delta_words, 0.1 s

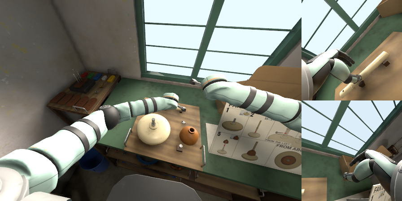R 289 374 403, 8 93 35, 75 -29 59, 15, tips 13 21 104, 13 60 105, 5 37 62. L 132 546 476, 5 98 20, -25 21 -95, 37, tips 13 -14 104, 17 -63 105, 4 -64 105. Base. Camera 639, -1 74 67, 100 1 0

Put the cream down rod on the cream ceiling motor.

R right 1 down 3 tipnear 1 close 6t500502500i500497500m500500500 L down 12 away 3 tipaway 0 close 4t500497500i500500500m500501500 B500500500
